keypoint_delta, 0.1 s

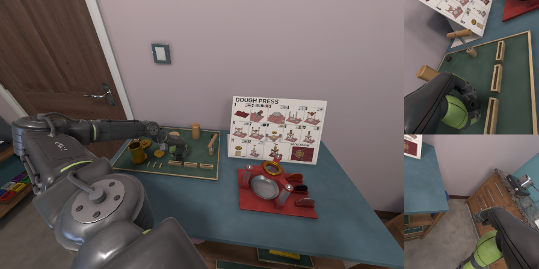R 498 323 -61, 0 100 0, 77 0 63, 96, tips 15 -12 123, 21 106 124, 4 106 125, -13 107 122, -28 104 102. L -113 552 531, 0 100 0, -85 0 -52, 19, tips 15 -29 124, 24 -62 126, 6 -64 125, -10 -40 62, -21 -40 55. Base. Head 51 38. Camera 574, 0 62 79, 100 0 0

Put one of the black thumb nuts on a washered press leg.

R500500500 L502480500513501506487501492t501488497i499508498m500506498r500500498l500500498 B500500500
